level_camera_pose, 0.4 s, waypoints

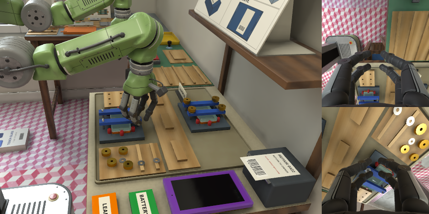R -44 435 658, -5 100 4, -65 0 -76, 13, tips 18 -15 146, 18 14 147, -18 15 147, -18 -14 146. L -130 391 1037, 0 100 0, 99 0 17, 21, tips 19 19 147, 18 -18 146, -18 -18 146, -18 18 146. Base. Camera 512, 3 52 85, 100 -5 0
R489609414495600504435500424013t500500500i500500500m500500500r500500500 L468598509500600500599500517021t500500500i500500500m500500500r500500500 B500500500

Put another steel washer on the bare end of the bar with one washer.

R500618387495600504447500415013i500501500r500499500
